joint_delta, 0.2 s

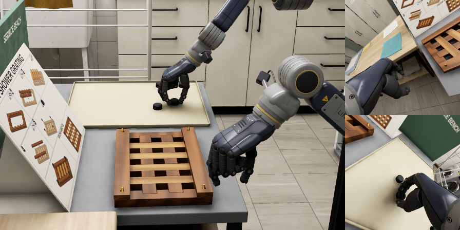R joints 91 91 -134 114 20 -28 78, 370 -380 903, 0 0 -100, 99 -14 0, 23, tips 15 28 124, 24 64 125, 6 67 125, -10 40 61, -21 40 55. L joints 79 34 -63 122 36 -94 6, 420 310 1023, 0 0 -100, -100 0 0, 25, tips 14 -19 125, 15 -75 126, 7 -44 74, -10 -40 66, -21 -39 60. Torso joints 657. Base. Camera 733 1140 1545, -21 -89 -41, -98 22 2

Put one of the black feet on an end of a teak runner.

R498548514525537506501485t501511497i499493498m500494498r500500498l500500498 L501500500500500500499499t500499500i500500500m500500500r500500500l501500500 B500500500
